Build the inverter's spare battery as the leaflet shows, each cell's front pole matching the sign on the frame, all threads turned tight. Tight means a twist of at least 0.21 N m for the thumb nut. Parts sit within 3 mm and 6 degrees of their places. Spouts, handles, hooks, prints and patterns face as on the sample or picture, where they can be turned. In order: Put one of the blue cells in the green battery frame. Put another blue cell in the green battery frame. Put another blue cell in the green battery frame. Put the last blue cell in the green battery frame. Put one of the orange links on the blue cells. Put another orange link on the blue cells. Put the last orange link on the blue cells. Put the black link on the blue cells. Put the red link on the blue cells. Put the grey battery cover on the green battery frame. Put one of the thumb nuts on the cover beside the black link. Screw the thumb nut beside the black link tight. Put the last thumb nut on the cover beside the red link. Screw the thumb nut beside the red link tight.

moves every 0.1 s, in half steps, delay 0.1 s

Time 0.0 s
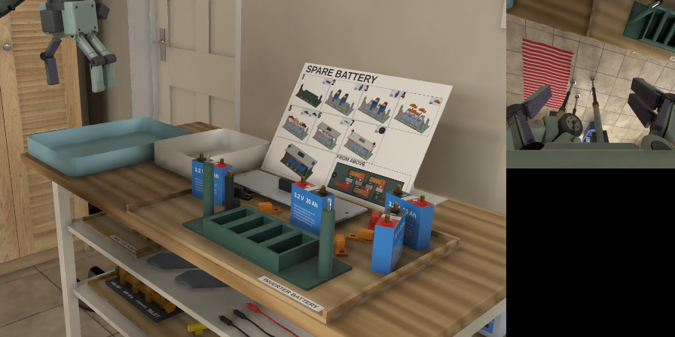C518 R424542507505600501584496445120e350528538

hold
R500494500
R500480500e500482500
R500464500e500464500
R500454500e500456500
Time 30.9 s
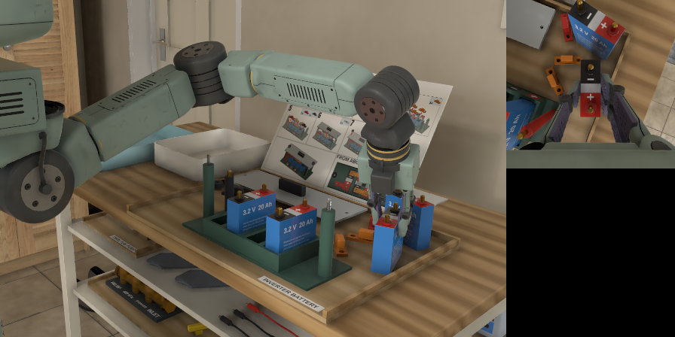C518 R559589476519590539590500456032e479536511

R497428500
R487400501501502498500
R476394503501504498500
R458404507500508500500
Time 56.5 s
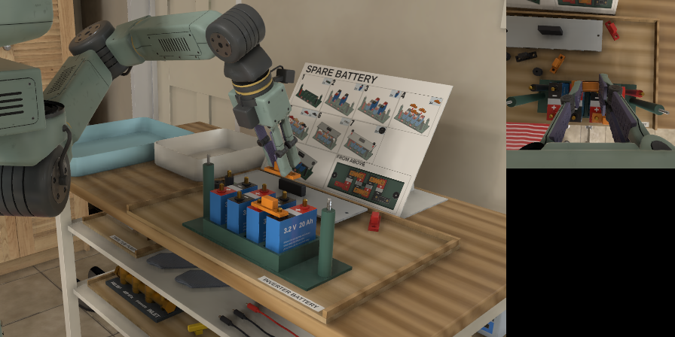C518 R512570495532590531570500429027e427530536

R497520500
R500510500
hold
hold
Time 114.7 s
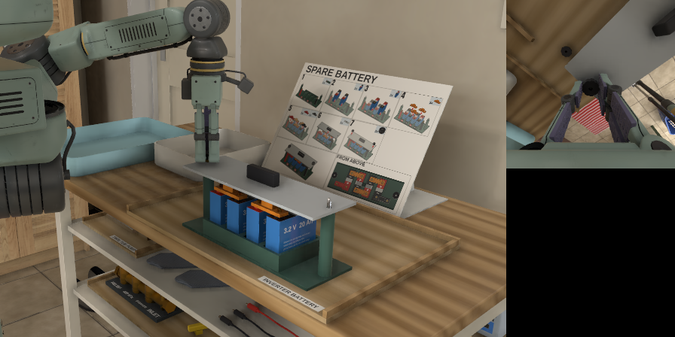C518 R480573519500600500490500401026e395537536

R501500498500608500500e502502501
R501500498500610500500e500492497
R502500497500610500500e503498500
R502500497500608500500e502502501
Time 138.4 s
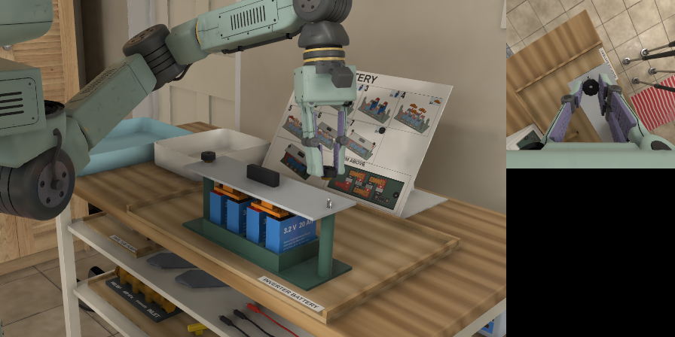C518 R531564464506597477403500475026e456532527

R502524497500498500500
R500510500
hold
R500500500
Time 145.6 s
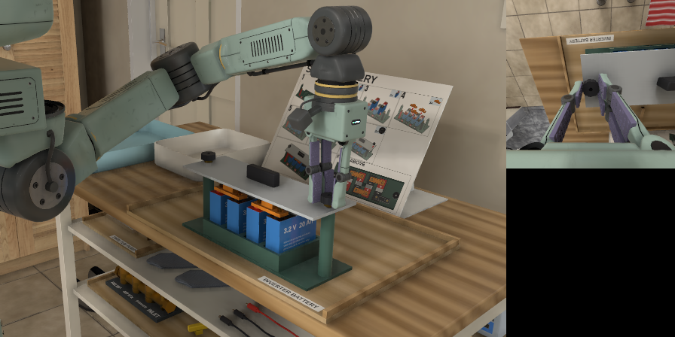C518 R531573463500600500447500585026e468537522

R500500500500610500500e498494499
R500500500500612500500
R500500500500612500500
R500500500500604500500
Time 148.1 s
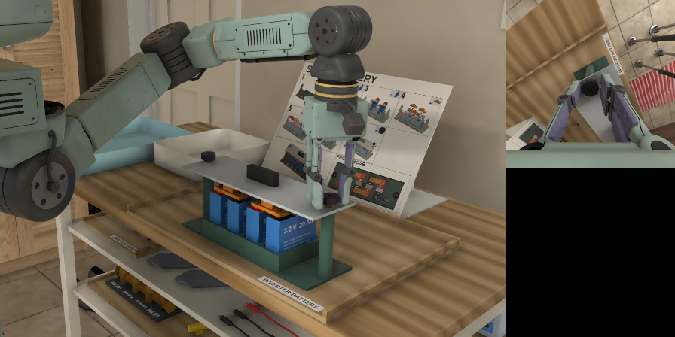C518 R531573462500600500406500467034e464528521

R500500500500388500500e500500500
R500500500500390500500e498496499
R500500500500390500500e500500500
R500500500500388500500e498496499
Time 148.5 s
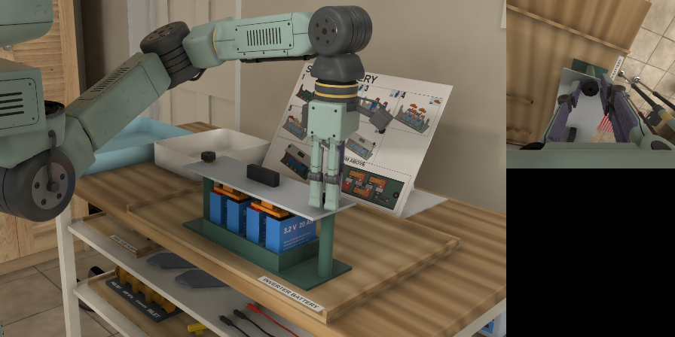C518 R531573462500600500460500408034e464528521

R500500500500390500500e500500500
R500500500500390500500e503508502
R500500500500390500500e500500500
R500500500500388500500e501498498
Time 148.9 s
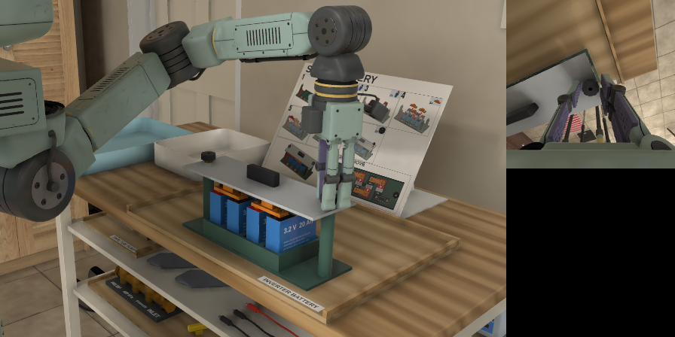C518 R531573463500600500542500409034e464529521

R500500500500390500500e498498499
R500500500500396500487e504508501
R500500500500428500500e506510502
R500500500500462500500
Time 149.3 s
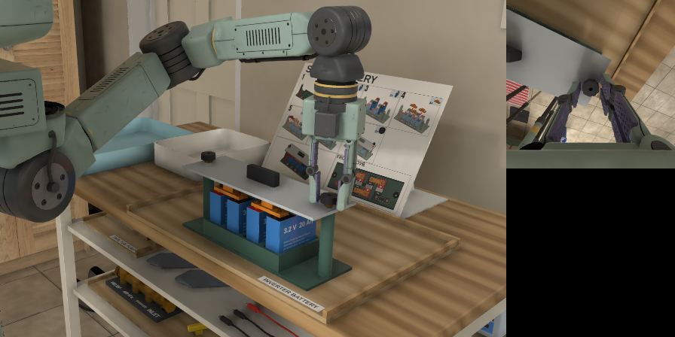C518 R531573463500600500595500468034e464529521

R499500502500486500500
R500500500500496500500
hold
R500500500500500500492
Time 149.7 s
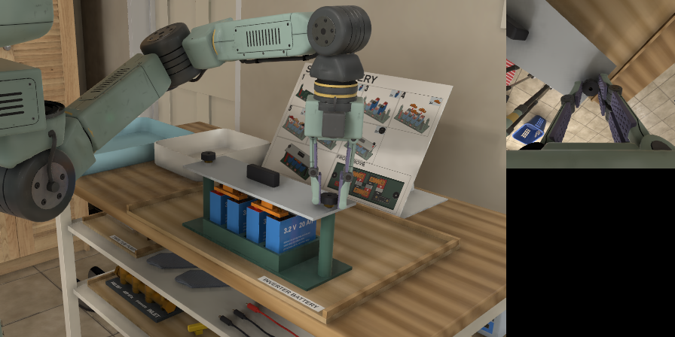C518 R531573463500600500599500485026e464529521

hold
hold
R500500500500544500500
R500500500500590500500
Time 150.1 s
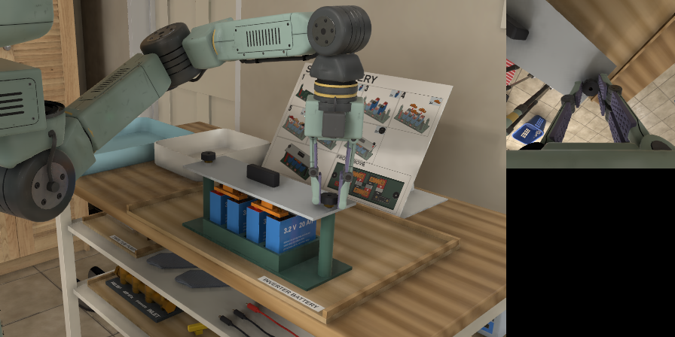C518 R531573463500600500599500486026e464529521

R500500500500606500500e521540505
R500500500500606500500
R500500500500606500500e507512500
R500500500500608500500
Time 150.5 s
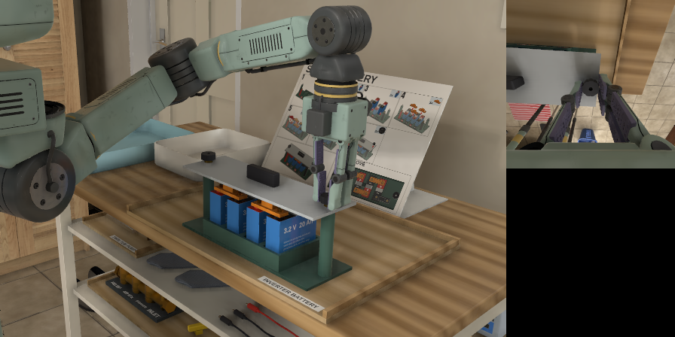C518 R531573463500600500564500423026e468537522

R500500500500608500500e501498498
R500500500500606500500e498494499
R500500500500608500500
R500500500500606500500e501500498
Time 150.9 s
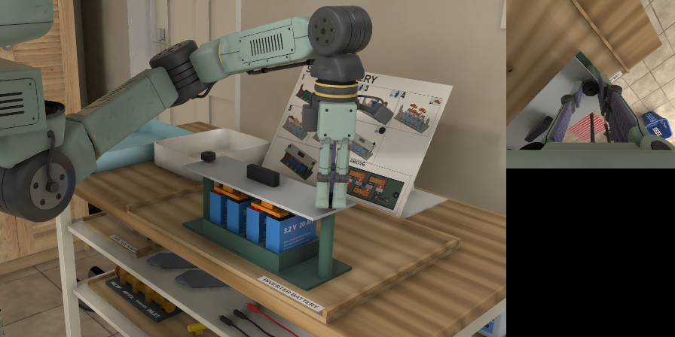C518 R531573463500600500489500401026e468537522

R500500500500606500500e498494499
R498500499501608498500e496492499
R498500499500608500500
R498500499500608500500e498496499
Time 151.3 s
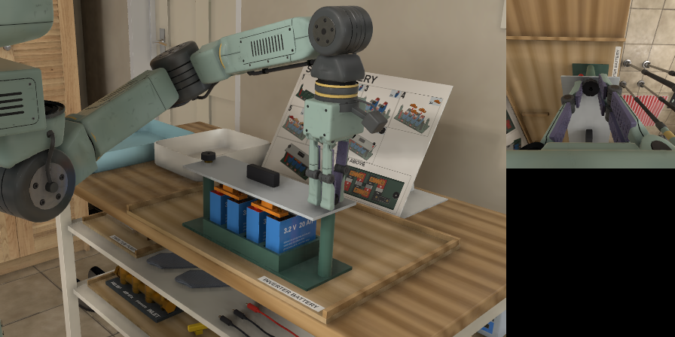C518 R531573463500600500421500439026e468537522

R498500499500610500500
R498500499500610500500e500498500
R498500499500606500504e497496500
R498500499500608500500e502504501
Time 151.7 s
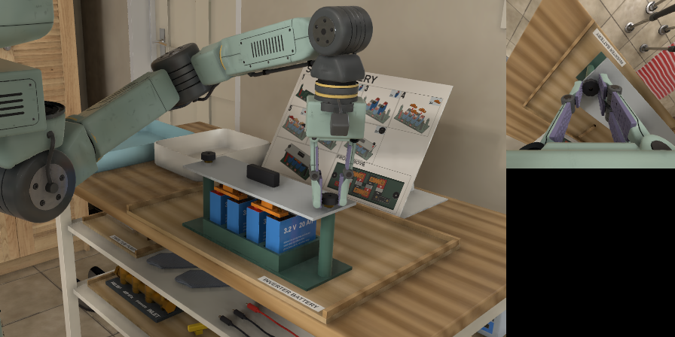C518 R531573463500600500401500515026e468537522

R498500499500608500500e500500500
R498500499500608500500e500498500
R498500499500608500500e496492499
R498500499500610500500
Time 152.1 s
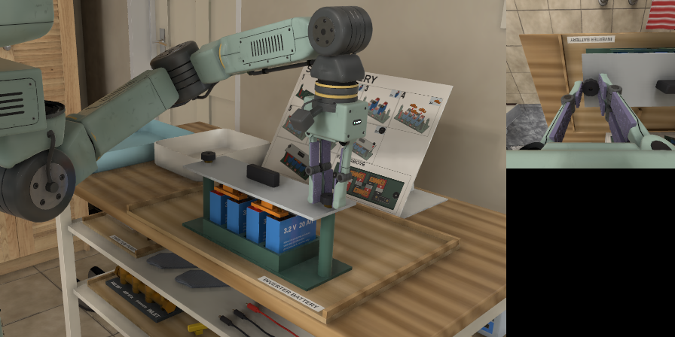C518 R531573463500600500451500587026e468536522

R498500499500608500500e500500500
R498500499500608500500e500500500
R498500499500608500500
R500500500499600502500
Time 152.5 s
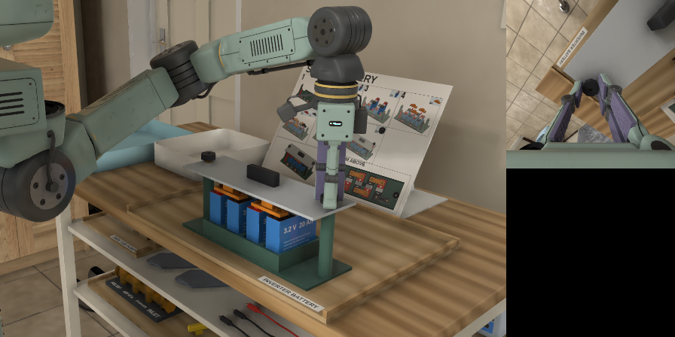C518 R531573463501600500528500596026e469539522

R500500500499564502500
R500500500500524500500
hold
hold
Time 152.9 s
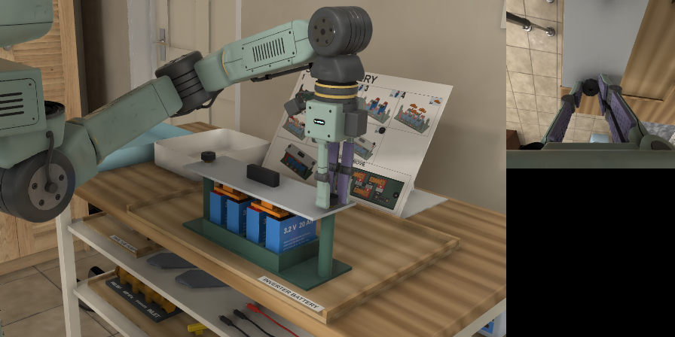C518 R531573463500600500563500578026e470541522

R500500500500482500510
R500500500500460500508
R500498500500432500500
R500500500500404500500
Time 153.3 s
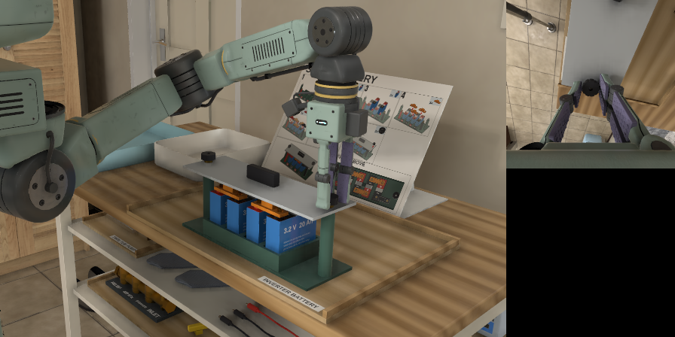C518 R531573463500600500551500586033e470540522

R497500500500390500500
R499500502500390500500e479458495
R500498500500390500500
R500498500500388500500
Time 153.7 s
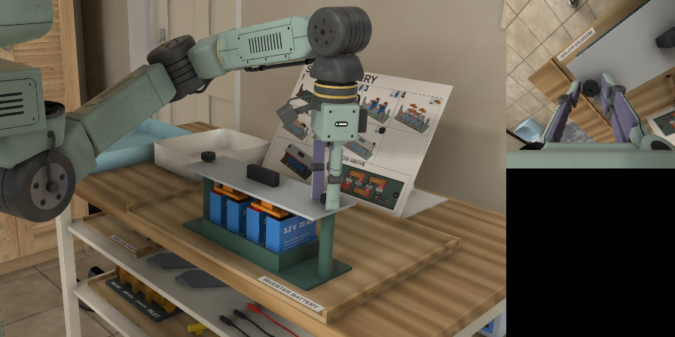C518 R531573463500600500478500598034e466533522

R500500500500390500500e494488498
R500500500498388499500e499500502
R500500500498388499500e500504503
R500500500500388500500e498496499
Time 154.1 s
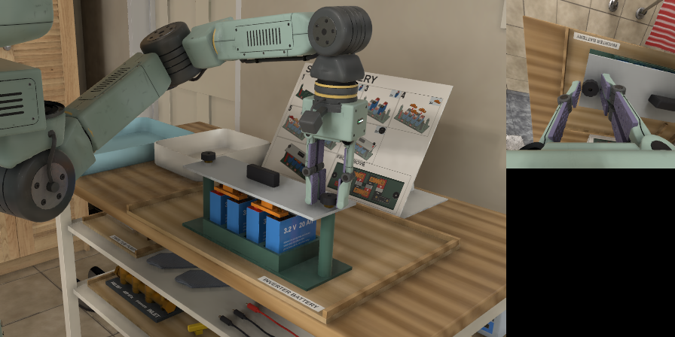C518 R531573462500600500413500549034e464528521

R500500500500388500500e501500498
R500500500500390500500e504506501
R500500500500388500500e502502501
R500500500500388500500e500500500
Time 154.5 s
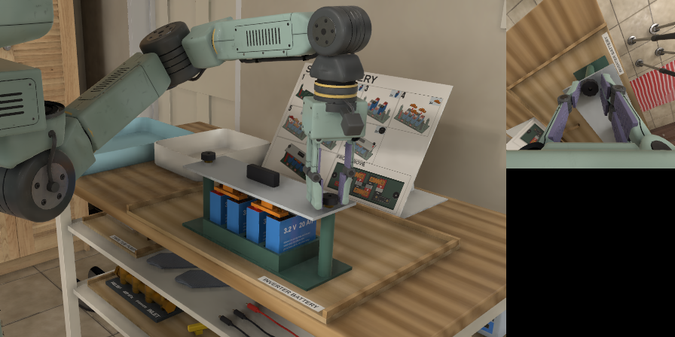C518 R531573463500600500405500468034e464529521

R500500500500390500500e498496499
R500500500500390500500e500500500
R500500500500388500500e498498499
R500500500500390500500e502506501
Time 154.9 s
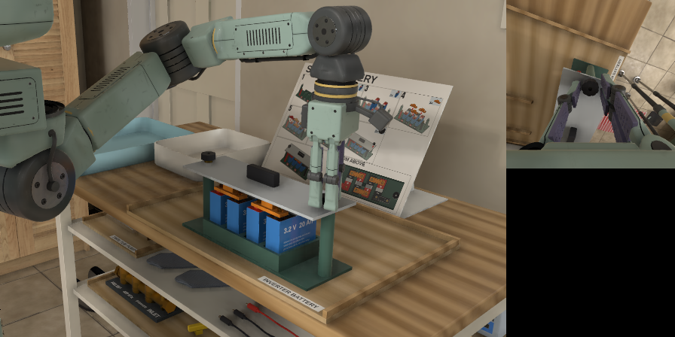C518 R531573463500600500461500408034e464528521

R500500500500388500500e498496499
R500500500500388500500e502502501
R500500500500390500500e498496499
R500500500500392500500e500500500
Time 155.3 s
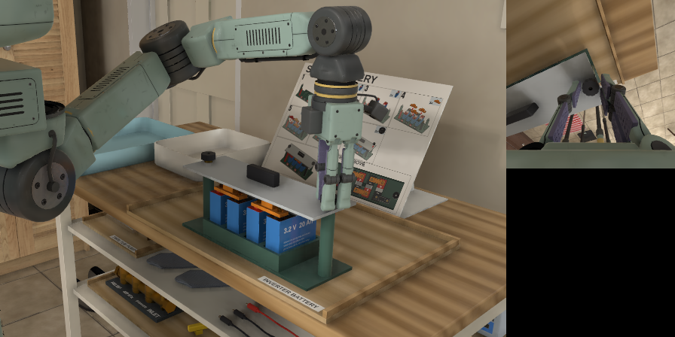C518 R531573463500600500542500409034e464529521

R500500500500390500500e500500500
R500500500500396500487e504508501
R500500500500426500500
R500500500500462500500
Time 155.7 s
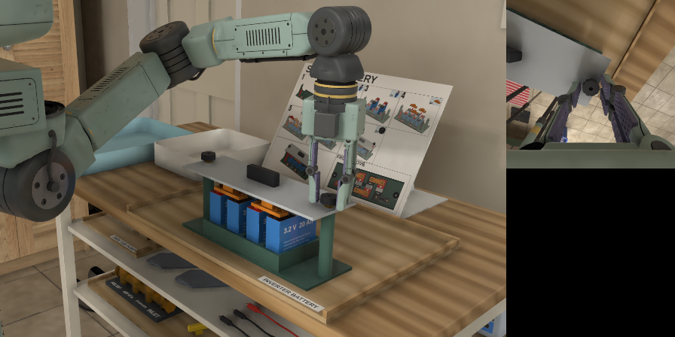C518 R531573463500600500595500468033e464529521

R500500500500484500500
hold
R500500500500500500492
hold
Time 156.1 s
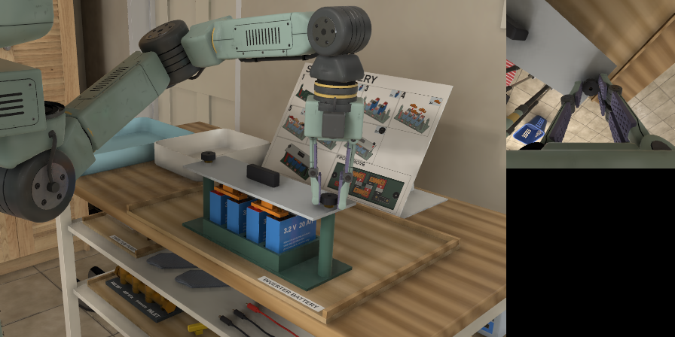C518 R531573462500600500599500485026e464528521

R500500500500508500500
R500500500500546500500
R500500500500584500500e517534507
R500500500500604500500
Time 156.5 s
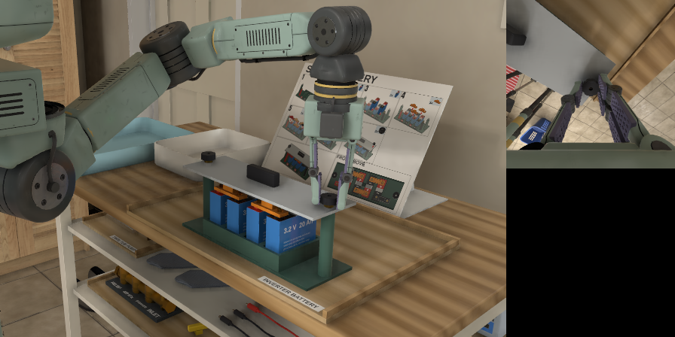C518 R531573462500600500596500471026e464529521

R500500500500606500500
R500500500500606500500
R500500500500604500500e504510501
R500500500500608500500e500500500
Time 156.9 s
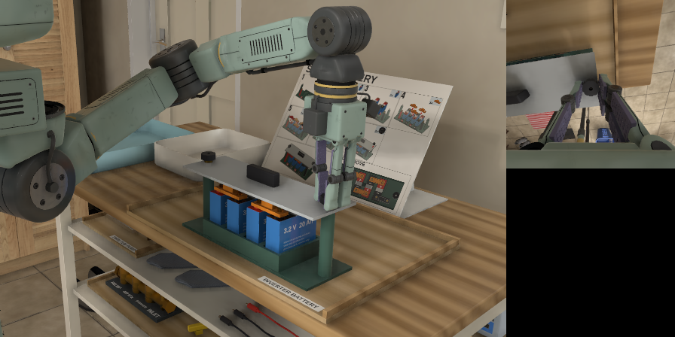C518 R531573463500600500547500412026e468537522

R500500500500608500500e498492499
R500500500500606500500
R500500497500606500500e498496499
R500500497500608500500
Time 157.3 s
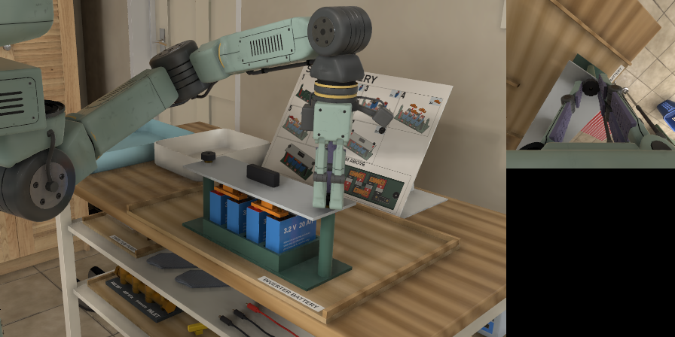C518 R531573463500600500469500405026e468537522

R500500497500608500500e500500500
R498500499500606500500e498494499
R498500499500606500500e500500500
R498500499500606500500e500500500
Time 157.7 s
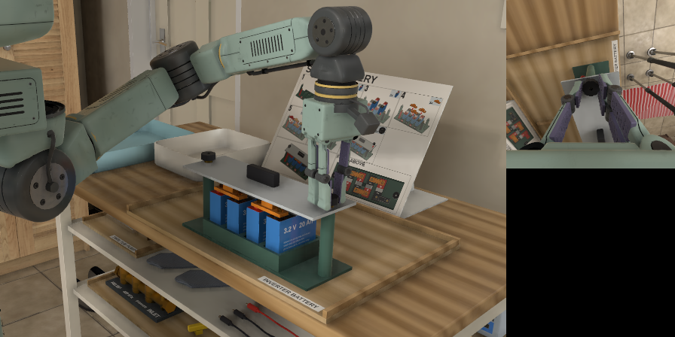C518 R531573463500600500410500457026e468537522

R498500499500606500500e500500500
R498500499500606500500e498494499
R498500499500606500500
R498500499500608500500e498496499
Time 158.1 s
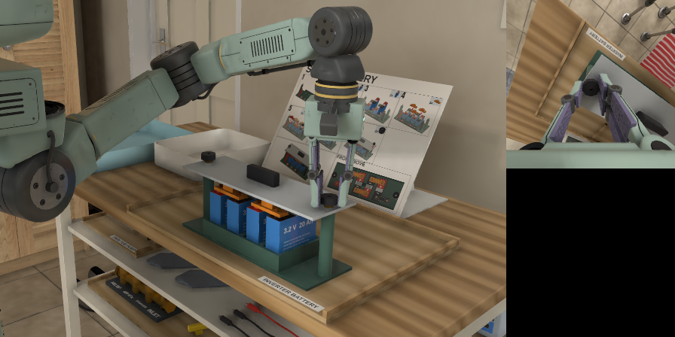C518 R531573463500600500406500534026e468537522

R498500499500606500500
R498500499500606500500e500498500
R498500499500606500500e497496500
R498500499500606500500e502506501
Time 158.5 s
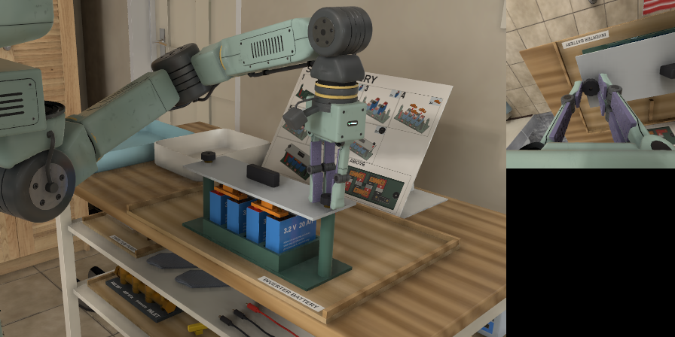C518 R531573463500600500460500592026e468537522

R497500500500606500500e500500500
R497500500500608500500
R497500500502602501500
R498500499502564501500
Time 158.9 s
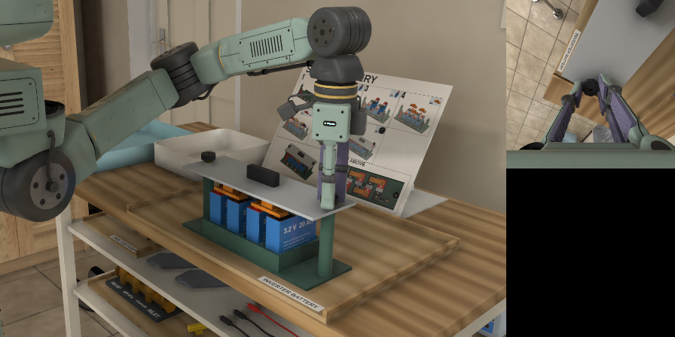C518 R531573462501600500538500593026e468538522

hold
hold
R499500502500500500500
hold
hold
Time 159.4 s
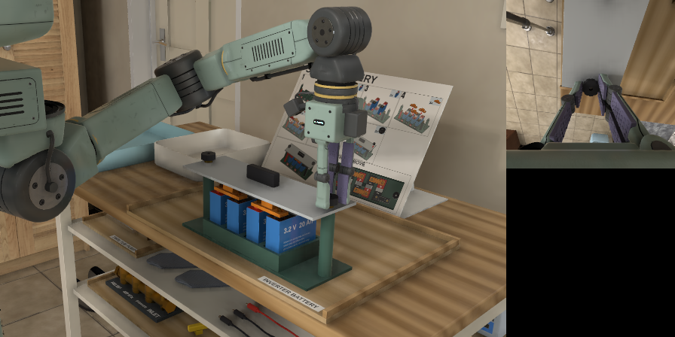C518 R531573462500600500562500578026e470541522

R498500499500484500510
R498500499500464500508
R497500500499432502500e487472498
R500500500500402500500
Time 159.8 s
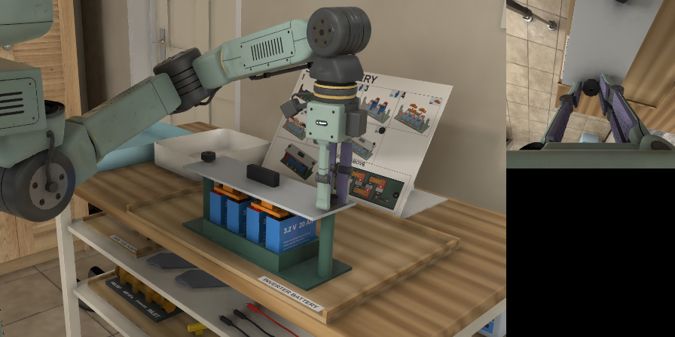C518 R531573462500600500546500589033e469540522

R502498501500392500500
R500500500500388500500
R500500500500390500500
R500500500500390500500e489476495
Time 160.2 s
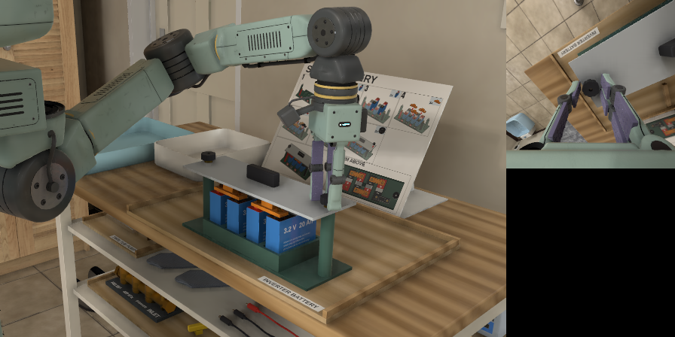C518 R531573462500600500467500594034e465532521

R502500501500390500500e494490498
R500500500498390499500e500506503
R500500500500390500500e499500502
R500500500500388500500e502502501
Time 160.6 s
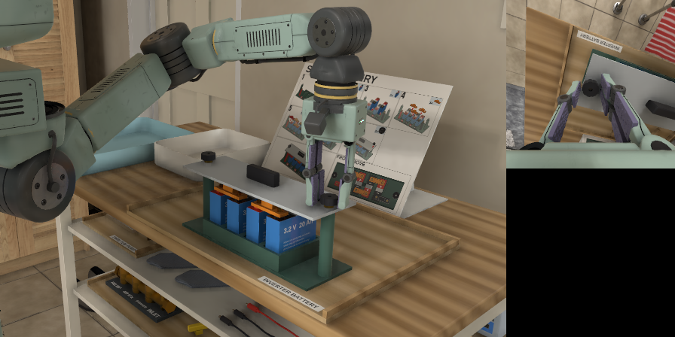C518 R531573462500600500408500540034e464529521

R500500500500388500500e498496499
R500500500500392500500e500502500
R500498500500390500500e496494499
R500500500500388500500e503502500
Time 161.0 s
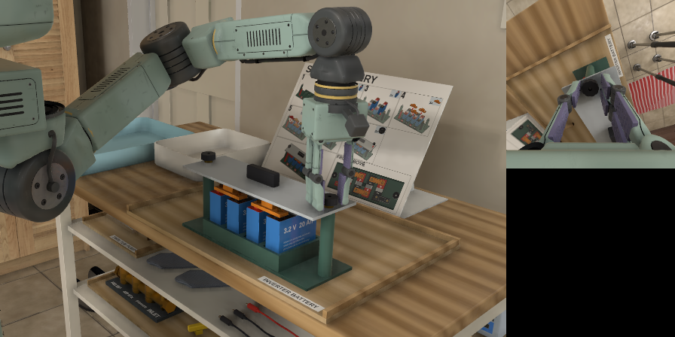C518 R531573462500600500409500459034e464529521

R500500500500390500500e499502502
R500500500500388500500e502504501
R500500500500388500500e497498500
R500500500500390500500e500500500
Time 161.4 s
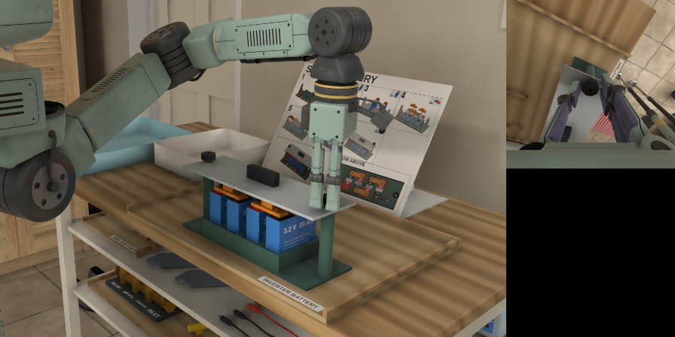C518 R531573463500600500470500405034e464529521

R500500500500390500500e498496499
R500500500500390500500e500500500
R500500500500390500500e503506502
R500500500500390500500e502502501
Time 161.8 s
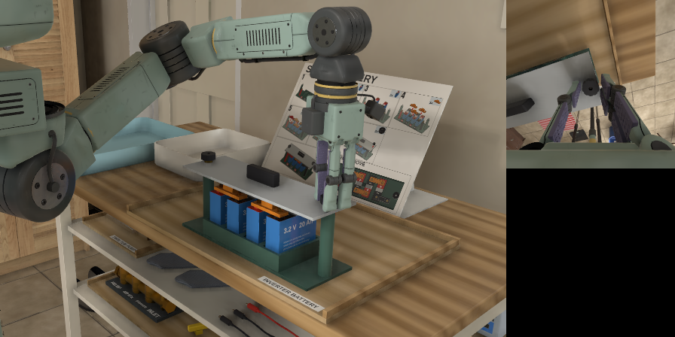C518 R531573463500600500551500414034e464528521

R500500500500390500500e501500498
R500500500500396500487e500498497
R500500500500430500500
R500500500500464500500
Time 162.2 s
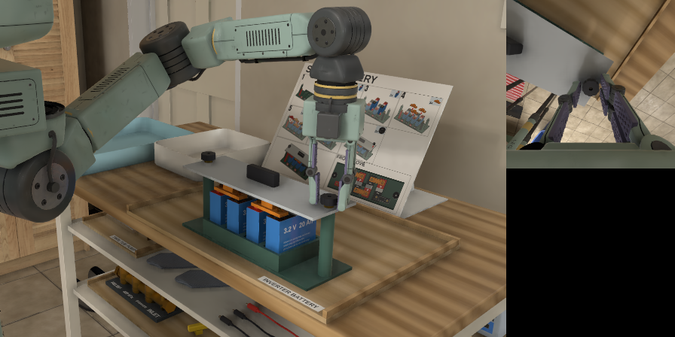C518 R531573463500600500597500477027e463528521

R500500500500486500500
hold
R500500500500500500492
hold
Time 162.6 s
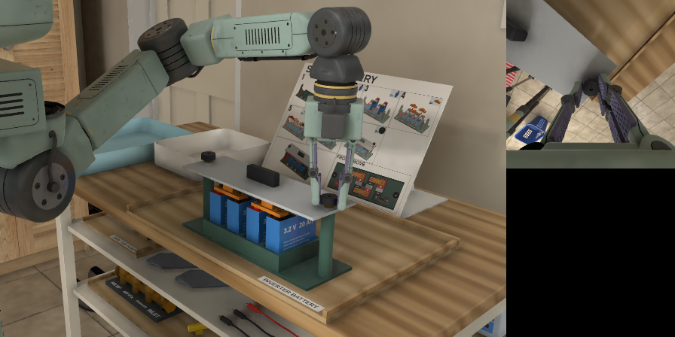C518 R531573463500600500599500484026e463527520

R500500500500508500500
R500500500500544500504
R500500500500584500500e519536508
R500500500500602500500
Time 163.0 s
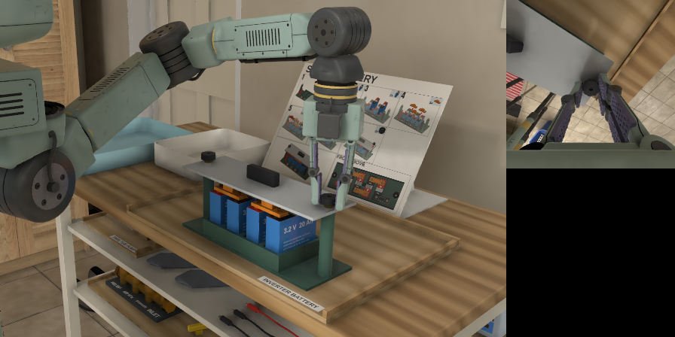C518 R531573463500600500592500462026e464528521

R500500500500606500500
R500500500500606500500
R500500500500606500500e507512500
R500500497500606500500
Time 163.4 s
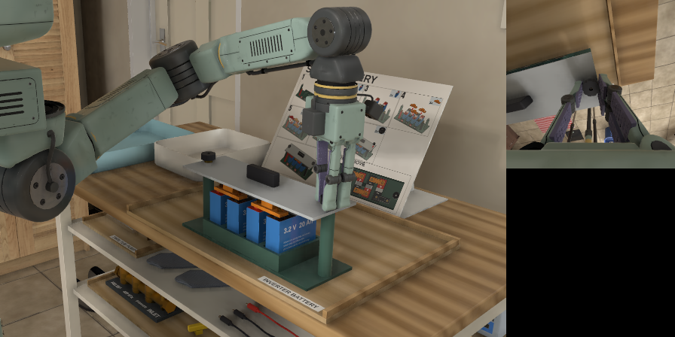C518 R531573463500600500538500407026e468537522

R500500497500608500500e500500500
R498500499500608500500e498496499
R498500499500608500500e501500498
R498500499500606500500e500500500
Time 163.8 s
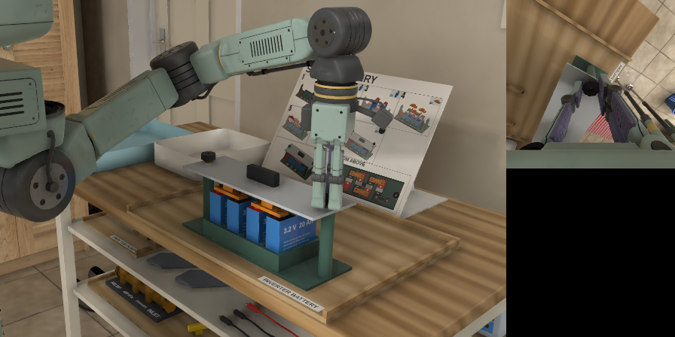C518 R531573463500600500451500413026e468537522

R500500497500608500500e501498498
R498500499500606500500e498494499
R498500499500608500500
R498500499500606500500e498494499
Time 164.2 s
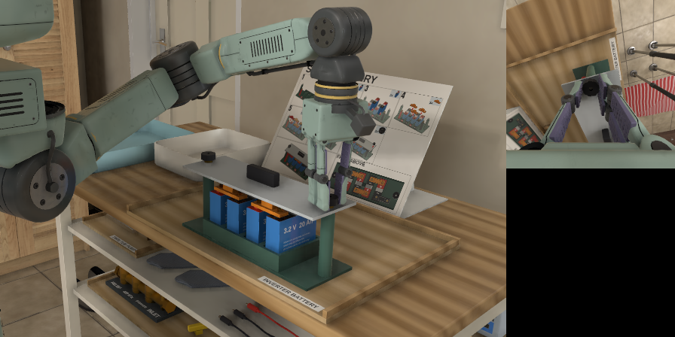C518 R531573463500600500406500465026e468537522

R498500499500608500500
R498500499500606500500e500500500
R498500499500606500500e498496499
R498500499500608500500e500502500
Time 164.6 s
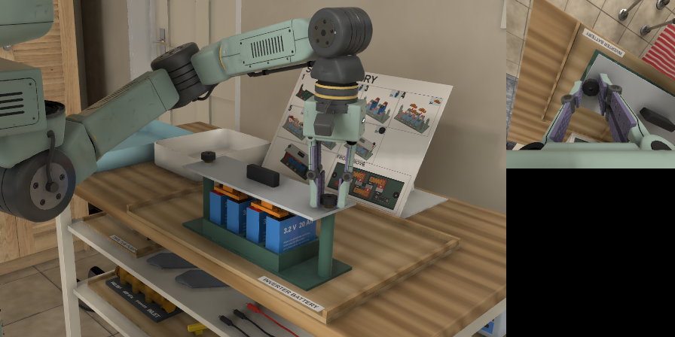C518 R531574463500600500410500544026e468538522

R498500499500606500500e501498498
R498500499500606500500e499500502
R497500500500608500500e496492499
R497500500500606500500
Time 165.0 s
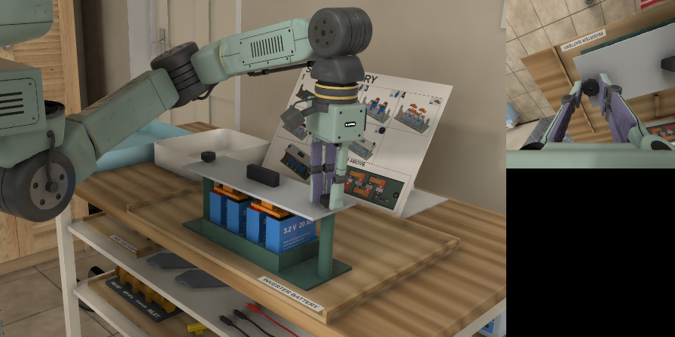C518 R531574462500600500469500595026e468537522

R497500500500606500500
R498500499500608500500e503502500
R498500499500598500500
R497500500500562500500
